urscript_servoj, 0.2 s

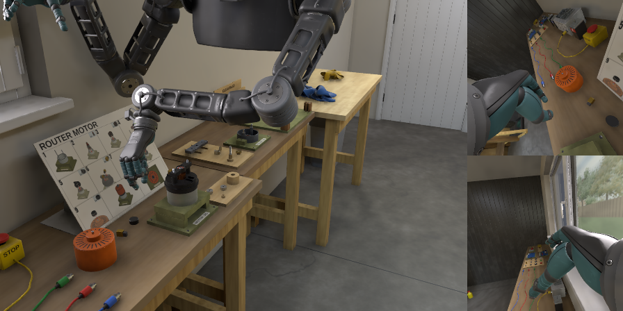R joints 7 27 28 142 49 -78 45, 475 -317 1435, 56 55 -62, 83 -40 39, 96, tips 15 -12 123, 21 106 124, 4 106 125, -13 107 122. L joints 43 -3 -88 84 6 -98 85, 408 -119 1019, -1 18 -98, -100 -7 0, 11, tips 15 -29 124, 15 -65 126, 6 -43 74, -10 -40 66. Torso joints 765. Base. Camera 1207 594 1548, -81 -43 -40, -47 88 -1
servoj([0.1164, 0.4686, 0.4929, 2.4726, 0.8481, -1.3567, 0.7789]) # right
rq_move(0) # right
set_thumb([0.015, -0.012, 0.123]) # right
set_index([0.021, 0.106, 0.124]) # right
set_middle([0.004, 0.106, 0.125]) # right
set_ring([-0.013, 0.107, 0.122]) # right
servoj([0.7533, -0.0513, -1.5408, 1.4580, 0.1004, -1.7021, 1.4776]) # left
rq_move(227) # left
set_thumb([0.015, -0.029, 0.124]) # left
set_index([0.015, -0.065, 0.126]) # left
set_middle([0.006, -0.043, 0.074]) # left
set_ring([-0.010, -0.040, 0.066]) # left
set_torso([0.765])
set_base([0.000, 0.000, 0.0000])

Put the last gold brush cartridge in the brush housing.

servoj([0.1131, 0.4679, 0.4960, 2.4750, 0.8500, -1.3586, 0.7786]) # right
servoj([0.7509, -0.0499, -1.5419, 1.4615, 0.1008, -1.7039, 1.4786]) # left
set_thumb([0.015, -0.028, 0.124]) # left
set_base([0.042, 0.000, -0.0021])
